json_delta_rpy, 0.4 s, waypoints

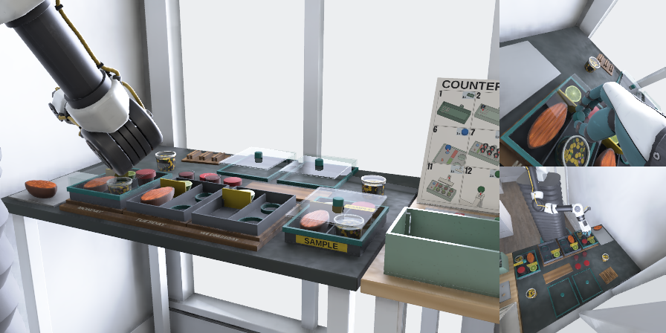R 446 -490 88, 1 3 -100, 65 -76 -2, 14, tips 14 34 124, 24 63 125, 6 61 124, -10 43 56, -22 42 51. Base. Camera -744 -80 439, 81 -52 -28, -55 -84 -2

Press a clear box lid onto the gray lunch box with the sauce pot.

{"arm": {"position": {"x": 0.3, "y": 0.4, "z": -3.8}, "grip": 0.00, "thumb": {"thumb_x": 2.0, "thumb_y": 13.0, "thumb_z": -4.0}, "index": {"index_x": -1.4, "index_y": -7.4, "index_z": -2.4}, "middle": {"middle_x": -0.2, "middle_y": -5.7, "middle_z": -2.6}, "ring": {"ring_x": -0.4, "ring_y": -0.5, "ring_z": -0.3}, "little": {"little_x": 0.4, "little_y": 0.0, "little_z": -0.1}}}
